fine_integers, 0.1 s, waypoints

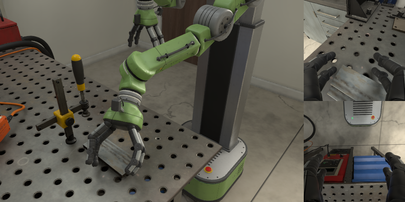R 374 -108 119, 0 0 -100, 0 100 0, 126, tips 18 -74 147, 18 74 147, -18 74 147, -18 -74 147. L 826 209 40, 72 35 -60, 44 -90 0, 79, tips 18 48 147, 18 -48 146, -18 -48 146, -18 48 146. Camera 1071 566 488, -62 -57 -54, -68 74 -1
37365,-10773,11916,0,-31406,5,12610,1842,-7382,14668,1842,7363,14674,-1842,7363,14674,-1842,-7363,14674,82572,20897,4042,-25807,-5964,-12825,7930,1842,4755,14667,1842,-4775,14647,-1842,-4777,14646,-1842,4772,14647

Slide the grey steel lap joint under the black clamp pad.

37267,-10745,11979,-7,-31409,2,12610,1842,-7381,14669,1842,7362,14675,-1842,7362,14675,-1842,-7362,14675,82576,20880,3242,-25810,-5953,-12864,8028,1842,4764,14663,1842,-4801,14583,-1842,-4801,14583,-1842,4800,14584
